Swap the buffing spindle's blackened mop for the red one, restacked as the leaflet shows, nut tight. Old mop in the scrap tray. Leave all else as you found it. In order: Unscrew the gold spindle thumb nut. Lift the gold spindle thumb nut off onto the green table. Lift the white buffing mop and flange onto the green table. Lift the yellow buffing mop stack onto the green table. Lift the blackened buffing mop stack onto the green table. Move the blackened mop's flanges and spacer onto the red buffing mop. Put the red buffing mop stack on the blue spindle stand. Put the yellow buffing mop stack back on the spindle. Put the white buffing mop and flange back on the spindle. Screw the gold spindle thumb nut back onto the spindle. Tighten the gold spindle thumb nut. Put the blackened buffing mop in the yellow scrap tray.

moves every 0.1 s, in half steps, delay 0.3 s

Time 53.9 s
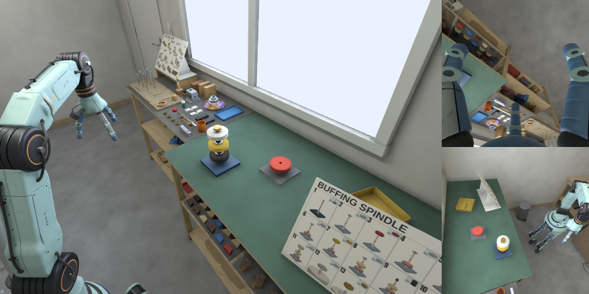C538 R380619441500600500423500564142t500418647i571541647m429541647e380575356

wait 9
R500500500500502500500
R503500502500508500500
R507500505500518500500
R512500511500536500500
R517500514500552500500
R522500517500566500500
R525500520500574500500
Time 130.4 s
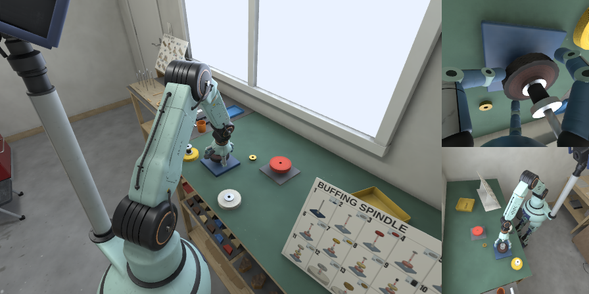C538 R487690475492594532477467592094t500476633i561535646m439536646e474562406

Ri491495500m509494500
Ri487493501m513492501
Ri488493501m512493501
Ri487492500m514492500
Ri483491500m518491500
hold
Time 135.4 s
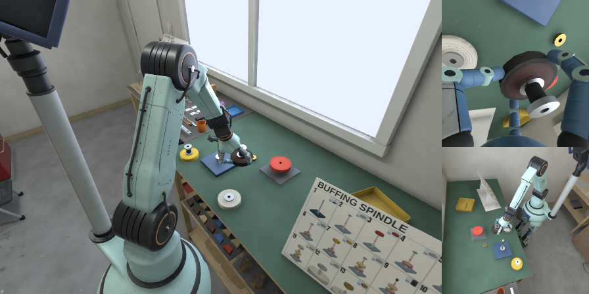C538 R506672450527595516583469546083t500474633i554528647m446528647e468546388

R502550497500534500500
R501550498501532498500
R501552498501532498500
R501550498500528500500
R501546498500524500500
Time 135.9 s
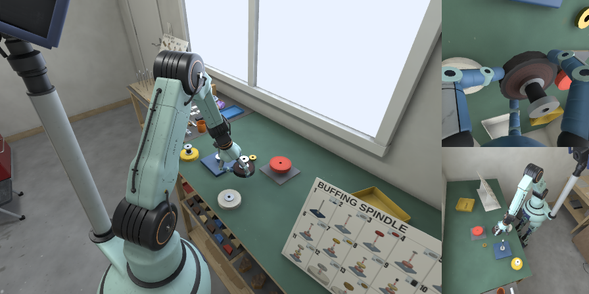C538 R507685449530595505593469518083t500474633i554528647m446528647e471554399

R500540500500514500500
R500532500
R500522500
R500514500
R500508500
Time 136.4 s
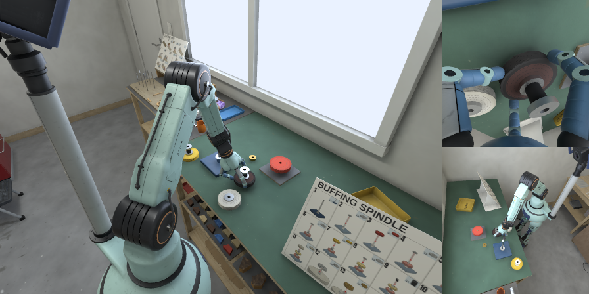C538 R507698448531595498595469496083t500474633i554528647m446528647e474563408

hold
hold
Rt500499500i506503501m494503501
Rt500499500
Rt500501500i507504500m493504500
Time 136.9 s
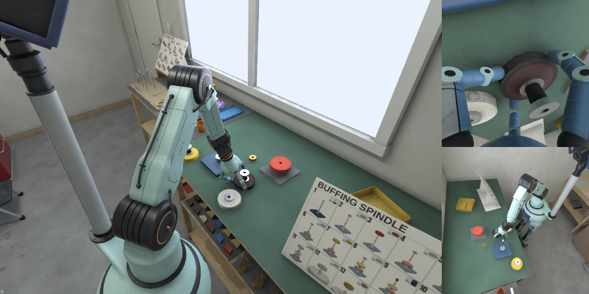C538 R507701448531595498595469495083t500474633i554528646m446528647e475566409

R500502500t500501500i507504500m493504500
Ri506504500m494504500
Ri506503500m494504500
Ri504503500m496503500
hold
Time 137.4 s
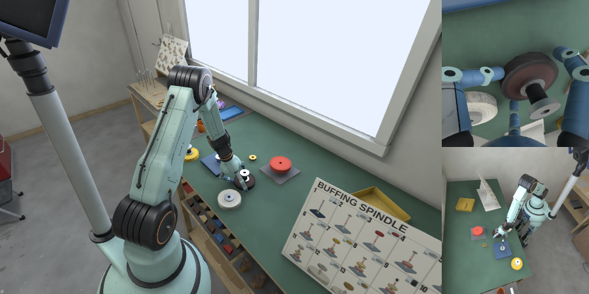C538 R507702448531595498595469496097t500474633i563534647m437533647e475566410

Ri501501500
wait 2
R497500501t500487508i490497500m510497500
R496496499
R496484499t500489506i491496499m509497499
R494472501500498500500i492496499m508496499
R497448501501492503500i491495499m509495499
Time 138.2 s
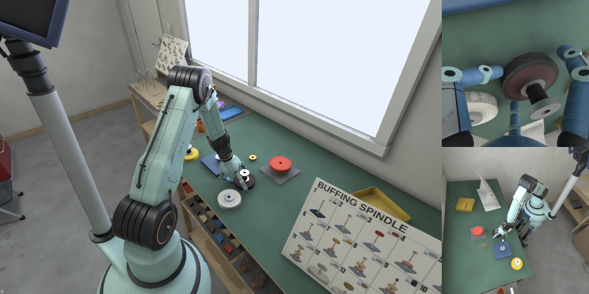C538 R507701448531595498595469496099t500471636i563535648m437535648e475566410

R498428499499482504500i490494500m510495500
R501414498500468507500i489494500m510494500
R503408499499454512500i489494500m511494500
R506406499497444512500i490494498m510494499
R506406499495440514500i490494493m510494494
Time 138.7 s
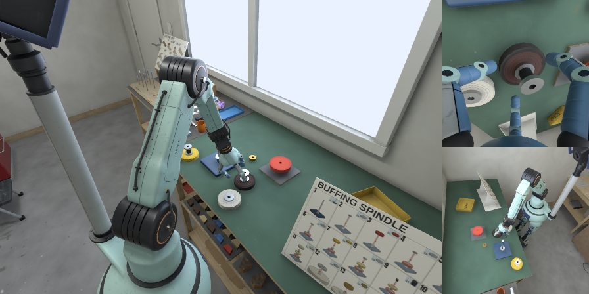C538 R506688448529596502596471505085t500461641i548528647m451528647e472558403

R507410500493440514500i490494490m510494490
R513422502491440513500t500503499i493496496m507496495
R521470502492442512500t500512494i488493498m512493498
R526524501490444510500t500504495i497498494m503498494
R526564501489442509500t500500496i500500495m501500495
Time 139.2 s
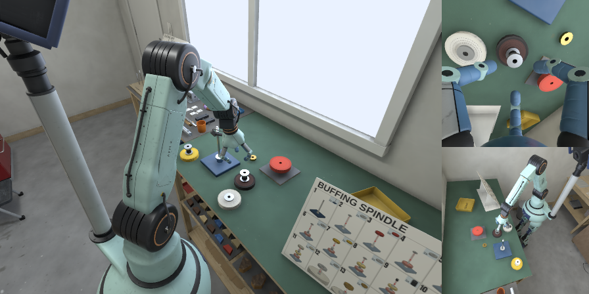C538 R507663448514599509582483555059t500461641i531518639m468518639e470544385

R522582500488442507500t500498497i503502495m498501495
R516582501489450505500t500501497
R510570500492462504500t500506499i493496497m507496497
R506552499496474502500t500511497i485491492m515491491
R506532499497484501500t500499499i501501501m498501500
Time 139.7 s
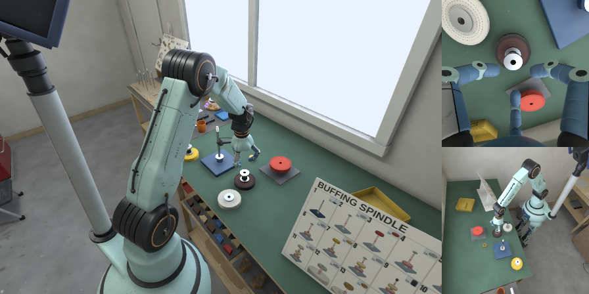C538 R513674448502600504544496590048t500467635i528516633m473516633e478550391

R503514499
Ri509505504
Rt500498500
hold
hold
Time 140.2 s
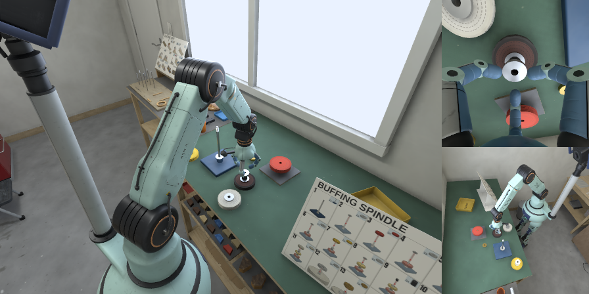C538 R514684448500600500527500596044t500469633i525515632m475515632e483558397

R500508500
R501518498
R501530498
R501540498
R500544500
R500544500
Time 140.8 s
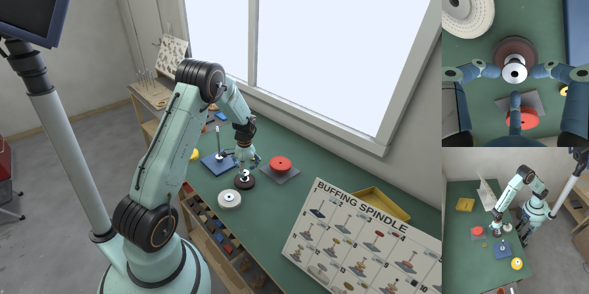C538 R514686448500600500527500596048t500468633i527516633m472516632e484559398

R500536500
R500528500
R500518500
R500512500
R500506500
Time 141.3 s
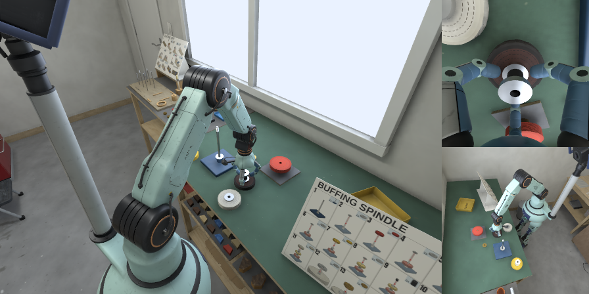C538 R514697448500600500527500596048t500468633i527516633m472516632e487566403

hold
R500502500
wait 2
Rt500505500i496498500m504498500
hold
Rt500508500i496498500m504498500
Rt500506500i496498500m504498500
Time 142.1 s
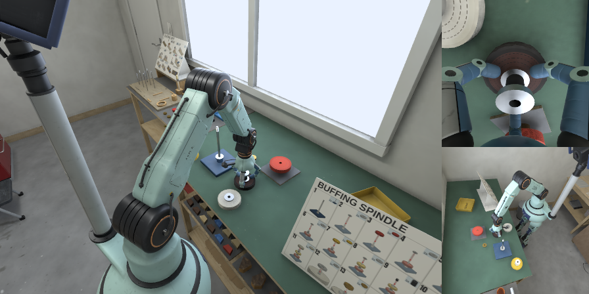C538 R514700448500600500527500596048t500468633i528516632m472516632e488567404

Rt500499500i496498500
Rt500500499i498499499m501499499
Rt500503498i496497498m504498498
Rt500506497i493496496m507496496
hold
hold
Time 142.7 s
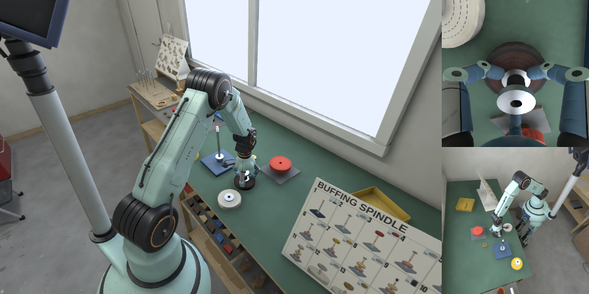C538 R514700448500600500527500596037t500474632i523513632m476513632e488567404

R500496500
R500490500
R503478499
R508468503
R522460507
R538458516
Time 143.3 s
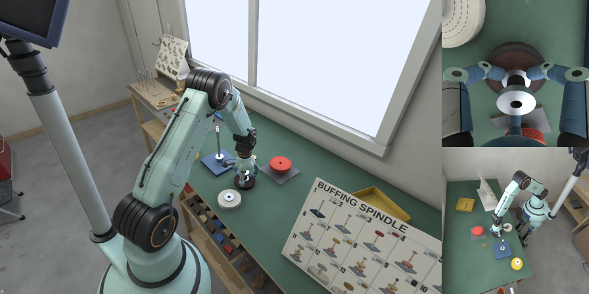C538 R514699448500600500527500596035t500475632i523513632m477513631e487567403

R557462522
R571468527
R581476531
R585484532
R585492532
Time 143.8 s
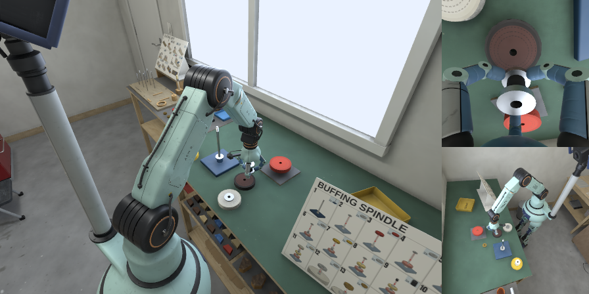C538 R522689451500600500527500596035t500475632i523513632m477513631e489565400

R584496533
R575502529
R565508525
R550514519
R535516512
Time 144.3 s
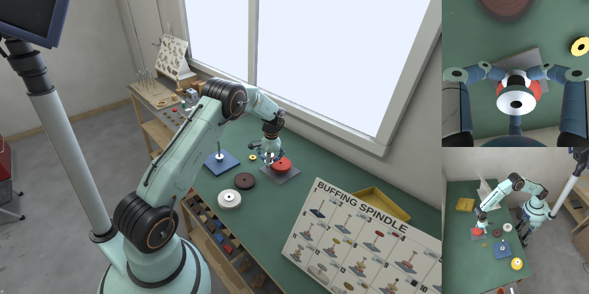C538 R545685460499600500527501596035t500475632i523513632m477513631e499576403

R519514508
R507510505
R502504501501498498500
hold
R500500500
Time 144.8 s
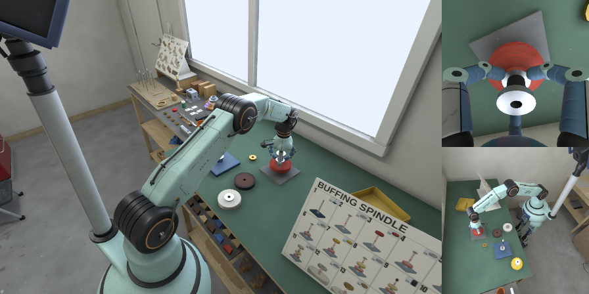C538 R557688464499600500527500596035t500475632i523513632m477513631e505589406

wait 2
R500500500
R500502500
R501506498
R501508498
R503508499
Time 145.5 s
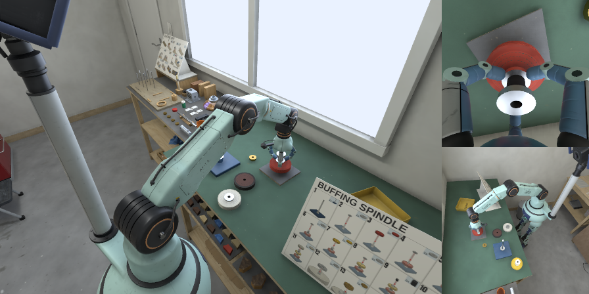C538 R557689464500600500526500596035t500475632i523513632m477513631e505589406

R502506501
R500506500
R500504500
R500504500
hold
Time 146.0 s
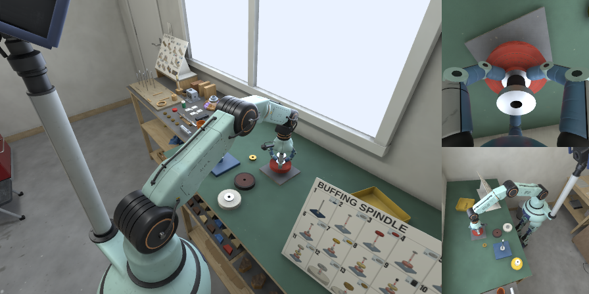C538 R558691464500600500526500596035t500475632i523513632m477513631e505591406

hold
R500500500500504500500t500502499i497497498m503499498
Rt500500501i499500500m501500500
R500500500500504500500t500498500i502501500m498501500
R500500500500506500500t500496500i503502500m496502500
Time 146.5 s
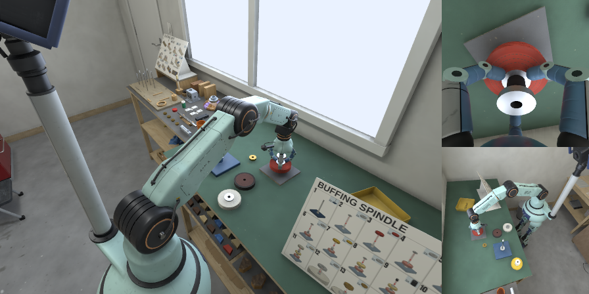C538 R558691464500600500527500596035t500475632i523513632m477513631e506591406

R500500500t500495500i503502500m496502501
R500498500500504500500t500497500m498501500
R500494500500502500500
R500488500t500499500
R500476500500498500500t500498500i501501500
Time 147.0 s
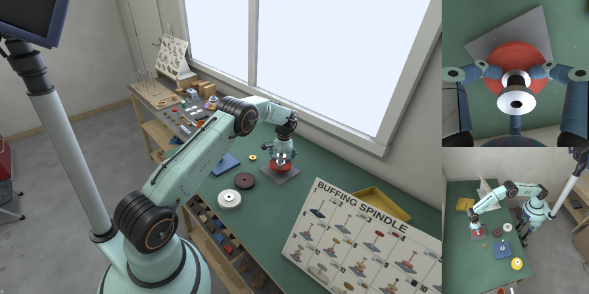C538 R558691464500600500531500595044t500471632i526515632m474515632e506591406

R500466500500496500500m499501501
R500460500i501500501
R500456500500498500500
R500456500500496500500
R500464500t500500501
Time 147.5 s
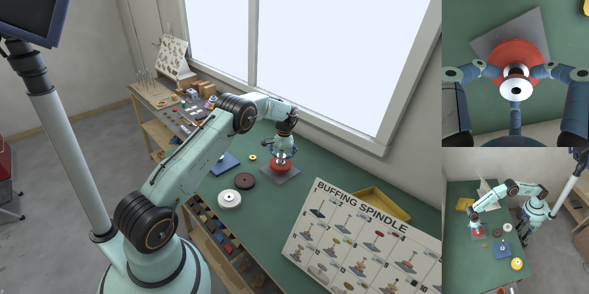C538 R558685464500600500530500595047t500468632i527516632m473515632e505588405

R500474500500498500500
R500486500500498500500
R500492500
hold
hold
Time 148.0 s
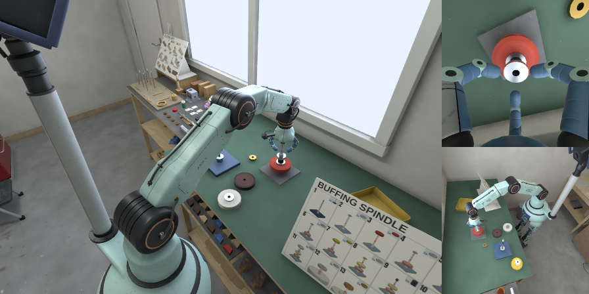C538 R558676464500600500527500596047t500468633i528516633m473516633e503583404

hold
R497498498503504499500t500504500i495498500m504498500
R493494493509514497500
R489492485519528494500i495498500m504497500
R481494478527540489500t500502500i499499500m502499500
R478496475528546483500t500505498i495497497m505497497
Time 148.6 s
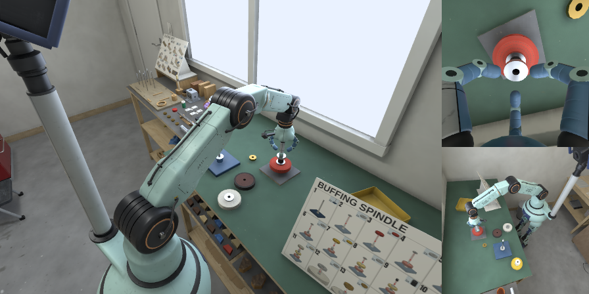C538 R558675464500600501528499596046t500469633i527515633m473515633e503582403

R477498477527546482500t500504500i498499500m503499500
R482502483519534486500t500504498i494496497m506497497
R491504489511520491500t500500501i500500501m500500501
R497502498505508496500t500502499i496497499m504498499
Rt500499501i502501502m498501502
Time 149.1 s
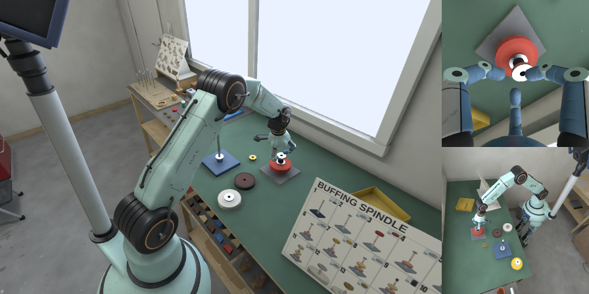C538 R553674459516596521558474577032t500476632i520512631m479512631e495564394

R500500500
Ri503502501
R500500500i493496502m507496502
Ri507504505m492504505
Ri515509506m485509506
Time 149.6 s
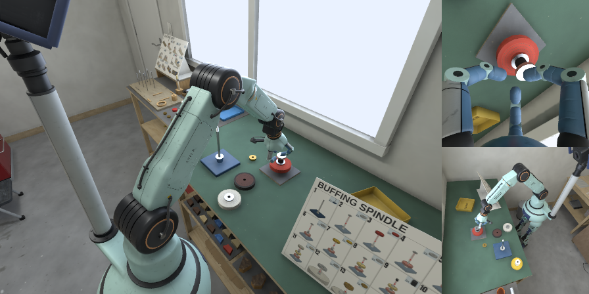C538 R552674458522595524563467570029t500477632i519511632m481511632e493561393

Ri516509506m484509506
Ri516509504m484509504
Ri513508503m487507503
Ri511507502m489506502
Ri509505502m492505502
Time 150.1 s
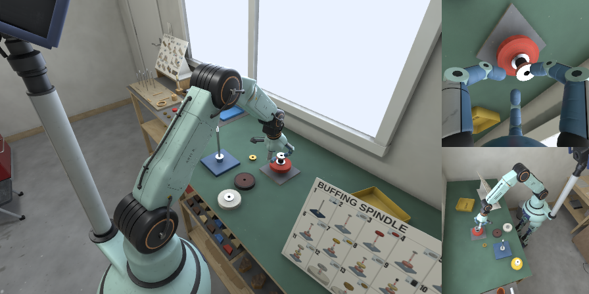C538 R552674458522595524563467570047t500476633i530518639m469518639e493561393

Ri507504502m494504502
Ri506503502m494503502
Ri505503502m495503502
Ri505503502m494503502
Ri506503501m494503501
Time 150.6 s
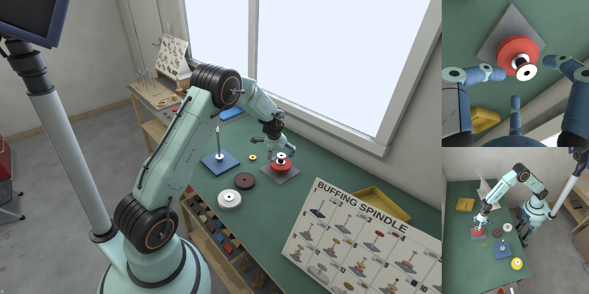C538 R552674458522595524563467570072t500476633i547527644m453527643e493561393

Ri506503501m494503501
R500504500i506503501m494504501
R500508500i506503501m494504501
R500516500
R498522499
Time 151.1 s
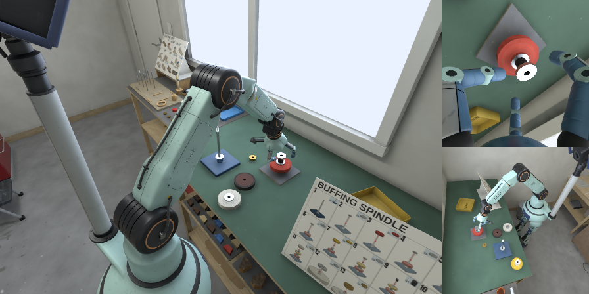C538 R552674458522595524563467570085t500476633i556532646m444532646e493561393

R498530499
R500532500
R500534500
R500534500
R500536500
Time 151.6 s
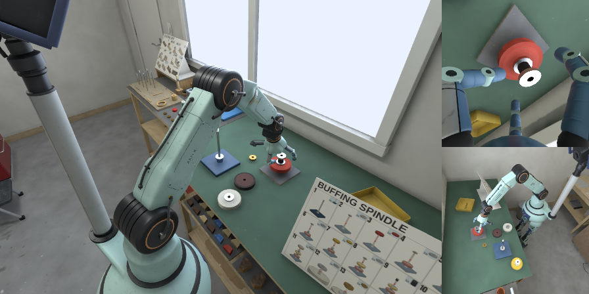C538 R552679458522595524563468570095t500476633i562535647m438536647e495563394

R500538500
R500534500
R500528500
R502518501
R504506505
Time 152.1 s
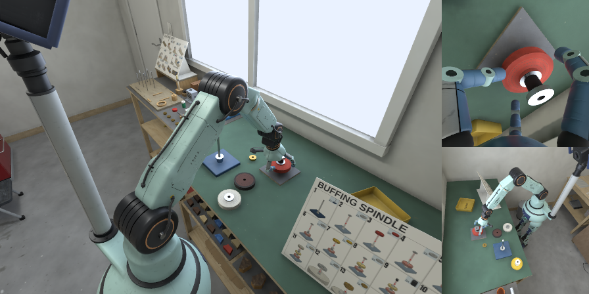C538 R552689458522595524563468570095t500476633i562535647m438536647e497568397

R504502505
R503502502
hold
hold
hold
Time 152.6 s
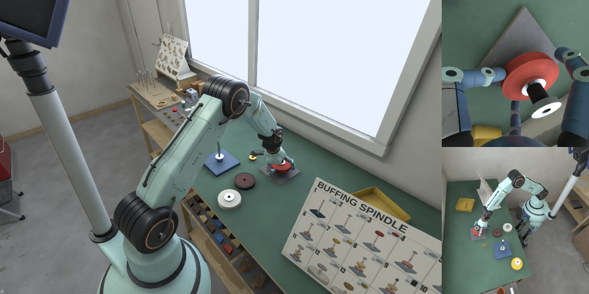C538 R553693459522595524563467570095t500476633i562535647m438536647e499571399

Ri489494501m511493501
hold
Ri490494500m510494500
Ri490495500m510495500
Ri487494500m512495500
Ri488495500
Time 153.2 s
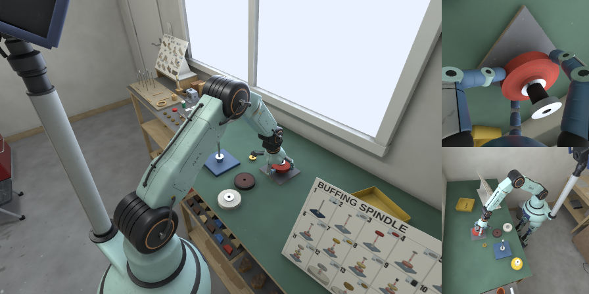C538 R553693459522595524563467570084t500476633i555531648m445531648e499572399

Ri488496500
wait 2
R500496500
R500490500
R500480500
R499470502
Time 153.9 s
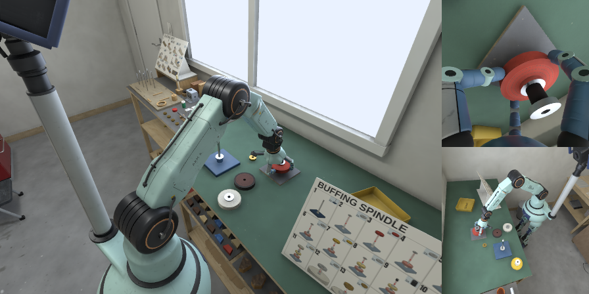C538 R553693459522595524563467570083t500475633i554530647m446529647e499572399

R494456501500496500500
R491440503501490498500
R478430504500482500500
R464426510500478500500
R449424514499474502500
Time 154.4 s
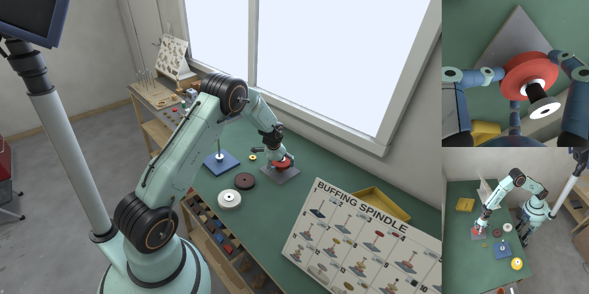C538 R552687459522595524563467571083t500475633i554529647m446529647e497568397

R439426514499470502500
R435432516500468500500
R432436519500466500500
R430440520499466502500
R429446519499466502500
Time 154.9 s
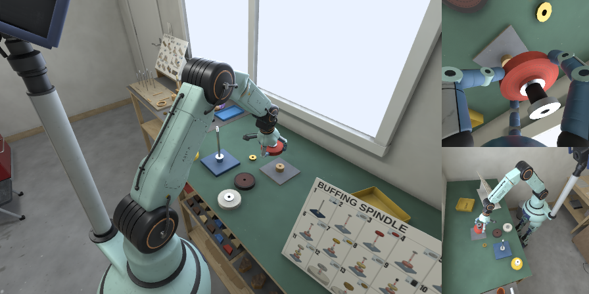C538 R541667462516595528546467583083t500475633i554529647m446529647e488555390

R426450520499466502500
R425450521499466502500
R422454522499468502500
R419458522499468502500
R419462522499468502500
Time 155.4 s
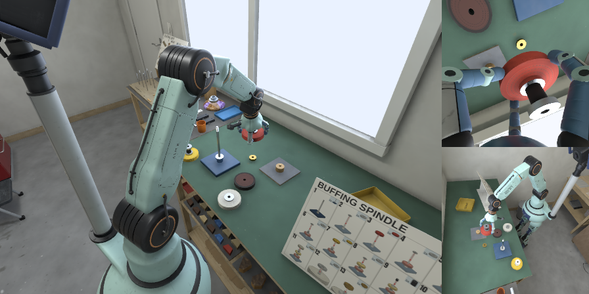C538 R522651467507595531517468593083t500475633i554529647m446529647e477547385

R419468522500470500500
R423480520500476500500
R432492519501480503500
R451506515501484503500
R470518509500490500500
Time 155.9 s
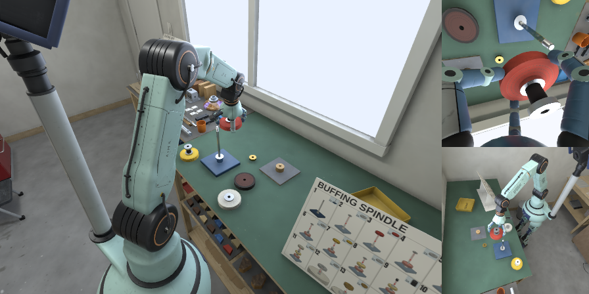C538 R499640473497595531489469594083t500475633i554529647m446529647e468542383

R485518504500494500500
R494512501
R498506499501498503500
hold
hold
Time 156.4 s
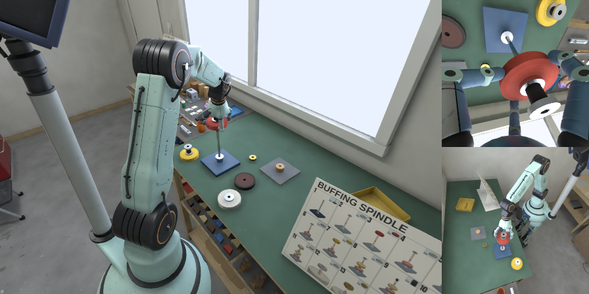C538 R487642476493595530477469592083t500475633i554529647m446529647e465543385

hold
hold
R502502501501500498500
R502504501
R499506502
R499508502
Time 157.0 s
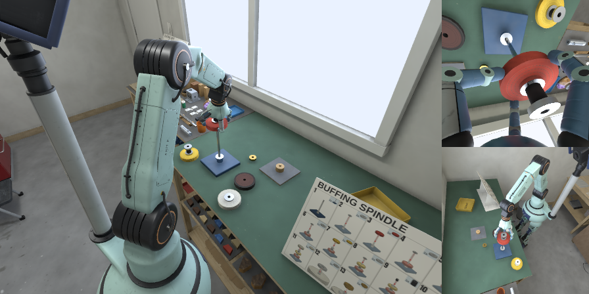C538 R487643476492595530476469592083t500475633i554529647m446529647e466543385

R500508500
R500508500
R500508500
R500506500
R500504500
